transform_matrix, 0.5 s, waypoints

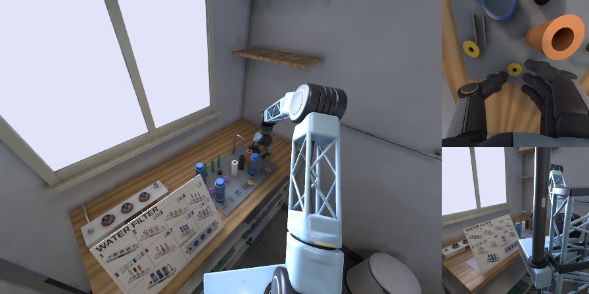R 825 -150 879, 1 2 -100, 75 67 2, 30, tips 0 -28 176, 30 26 178, 0 25 178, -30 26 178. Base. Camera 25 194 1637, 76 -8 -64, -10 -99 0
matrix: -0.666 0.745 0.010 0.825 0.746 0.666 0.017 -0.150 0.006 0.019 -1.000 0.879; gripper: 0.030; thumb: 0.000 -0.028 0.176; index: 0.030 0.026 0.178; middle: 0.000 0.025 0.178; ring: -0.030 0.026 0.178
base: 0.000 0.000 0.000

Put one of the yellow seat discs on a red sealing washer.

matrix: -0.667 0.745 0.010 0.825 0.745 0.666 0.017 -0.150 0.006 0.019 -1.000 0.853; gripper: 0.031; middle: 0.000 0.026 0.178; ring: -0.030 0.025 0.177
